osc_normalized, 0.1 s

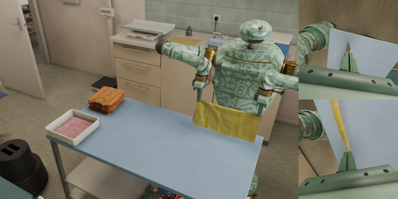R 360 -187 212, 7 1 -100, 100 0 7, 2. L 361 143 212, 6 0 -100, 100 0 6, 2. Base. Camera 1611 196 1001, -74 -42 -52, -49 87 -2

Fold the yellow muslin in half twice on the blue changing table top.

[0.011, -0.002, -0.019, -0.007, 0.013, 0.001, 1.00, 0.006, 0.003, -0.019, -0.007, 0.013, 0.000, 1.00, 0.000, 0.000, 0.000]
